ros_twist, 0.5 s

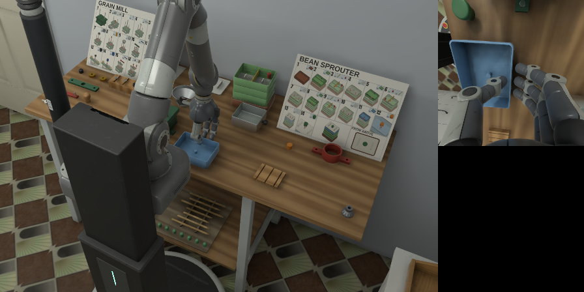R 444 42 48, -6 0 -100, 100 7 -6, 13, tips 0 -19 176, 30 17 178, 0 17 178, -30 17 178. Base. Camera -669 -621 1282, 63 33 -70, 48 -87 2

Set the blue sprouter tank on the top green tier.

twist: {linear: {x: 0.000, y: 0.000, z: 0.000}, angular: {x: 0.00, y: 0.00, z: 0.00}}
gripper: {position: 0.000}
thumb: {thumb_x: 0.000, thumb_y: 0.016, thumb_z: 0.000}
index: {index_x: 0.000, index_y: -0.015, index_z: 0.000}
middle: {middle_x: 0.000, middle_y: -0.019, middle_z: 0.000}
ring: {ring_x: 0.000, ring_y: -0.016, ring_z: 0.000}
cmd_vel: {linear: {x: 0.000, y: 0.000}, angular: {z: 0.000}}
